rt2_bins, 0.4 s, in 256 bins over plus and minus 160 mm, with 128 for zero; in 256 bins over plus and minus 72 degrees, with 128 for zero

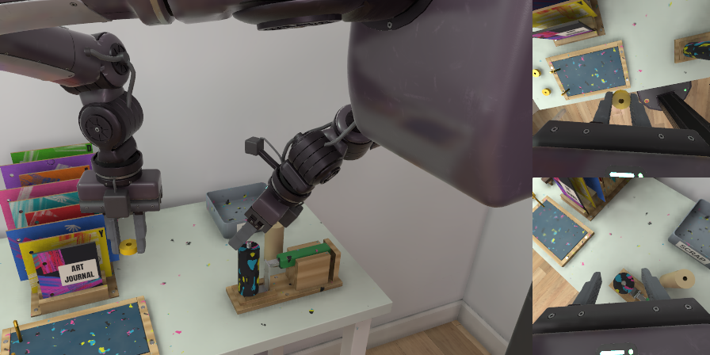R 411 88 959, 44 34 -83, 61 -79 0, 64. L 407 293 1001, 0 0 -100, -40 -92 0, 27. Base. Camera -221 408 1458, 76 -43 -48, -48 -88 3

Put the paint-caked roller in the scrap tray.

0 128 127 124 128 128 128 106 128 128 128 128 128 128 255 128 128 128
